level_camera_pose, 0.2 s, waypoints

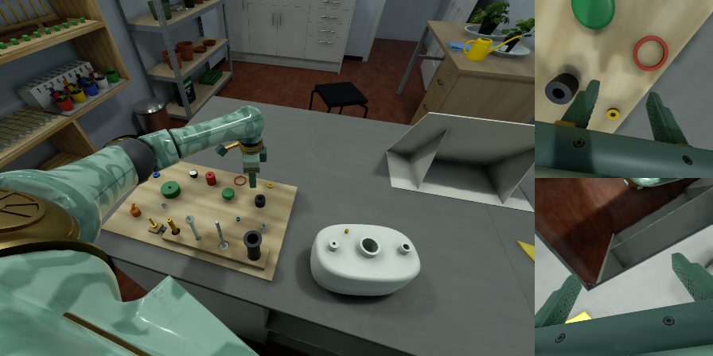R 369 409 -57, 0 100 0, -82 0 57, 110. L -47 543 506, 0 100 0, -5 0 100, 57. Base. Head 35 47. Camera 598, 0 74 68, 100 0 0
R592602236500600500418500557110 L488636377500600500495500600057 B500500500 E500500

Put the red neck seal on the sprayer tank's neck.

hold
